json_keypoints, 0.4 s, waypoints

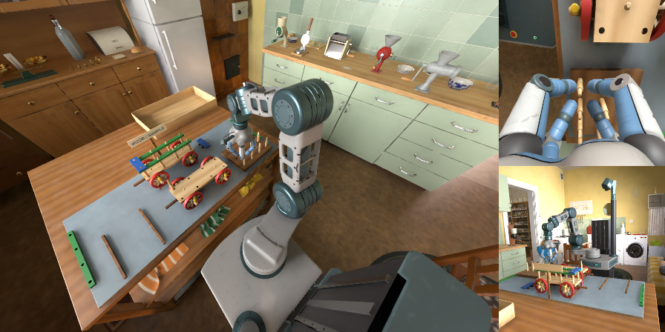R 429 -206 911, 0 0 -100, 80 -60 0, 30, tips 0 -24 158, 25 0 157, 0 25 157, -24 0 157. Base. Camera -2 114 1490, 47 -40 -79, -65 -76 0
{"arm": {"points": [428.9, -205.9, 1030.5, 409.4, -190.6, 910.5, 449.6, -220.9, 910.6], "thumb": [0.0, -24.5, 157.5], "index": [24.7, 0.0, 157.4], "middle": [0.0, 24.8, 157.3], "ring": [-24.5, 0.0, 157.0]}, "base": [0.0, 0.0, 0.000]}

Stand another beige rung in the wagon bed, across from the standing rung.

{"arm": {"points": [424.7, -215.6, 1026.5, 407.6, -201.9, 905.8, 447.6, -232.5, 907.2], "thumb": [0.0, -24.8, 156.6], "index": [24.5, 0.0, 156.5], "middle": [0.0, 25.2, 157.1], "ring": [-24.8, 0.0, 156.8]}}
